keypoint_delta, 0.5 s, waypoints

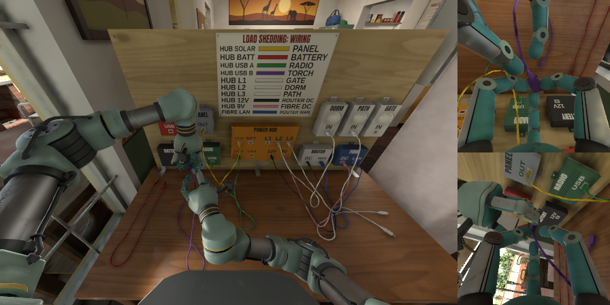R -119 380 384, -42 -2 91, -16 98 -6, 23, tips 0 -19 147, 17 10 147, -17 10 146. L -140 387 436, -3 100 1, -86 -3 -51, 17, tips 0 20 132, 13 -8 131, -13 -7 132. Base. Head 0 36. Camera 608, 0 59 81, 100 0 0

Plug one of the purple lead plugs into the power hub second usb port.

R487504517501503500502492500t500501500i498499500m503498500 L500500500513500508487500492t500492495i499507497m500506498
